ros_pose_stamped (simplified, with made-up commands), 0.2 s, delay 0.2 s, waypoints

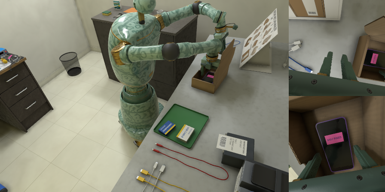R 584 11 40, -1 1 -100, 99 -14 -1, 80. L 612 213 128, 26 -4 -97, -15 -99 0, 22. Base. Camera 783 -1042 814, -42 62 -66, 87 48 -11
right_pose: {position: {x: 0.5843, y: 0.0110, z: 0.0399}, orientation: {x: -0.754, y: -0.656, z: 0.000, w: 0.006}}
right_gripper: {position: 0.0805}
left_pose: {position: {x: 0.6124, y: 0.2130, z: 0.1281}, orientation: {x: 0.988, y: -0.075, z: 0.131, w: 0.009}}
left_gripper: {position: 0.0223}
base: {forward: 0.0000, left: 0.0000, turn_left: 0.000}

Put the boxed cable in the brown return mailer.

right_pose: {position: {x: 0.5661, y: -0.1015, z: 0.1099}, orientation: {x: -0.755, y: -0.656, z: 0.001, w: 0.007}}
right_gripper: {position: 0.0725}
left_pose: {position: {x: 0.6121, y: 0.2122, z: 0.1290}, orientation: {x: 0.988, y: -0.074, z: 0.137, w: 0.010}}
base: {forward: -0.0001, left: -0.0001, turn_left: 0.000}
